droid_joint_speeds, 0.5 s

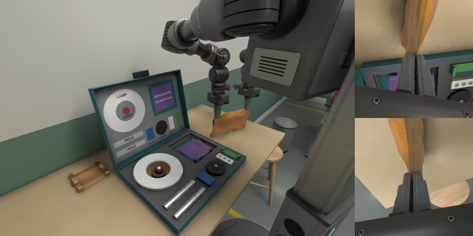R joints 78 30 -111 112 -70 -12 80, 390 -210 135, -13 -1 -99, 99 2 -13, 2. L joints 79 -1 -111 95 -69 -5 96, 385 8 135, -13 0 -99, -99 -2 13, 2. Torso joints 899. Base. Camera -225 582 546, 77 -43 -47, -48 -88 2

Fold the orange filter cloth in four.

[-0.13, 0.06, 0.08, 0.32, 0.03, 0.02, 0.82, 0.99, 0.11, -0.12, -0.16, -0.18, 0.01, 0.40, -0.65, 0.99, -0.002, 0.000, 0.000, 0.000]
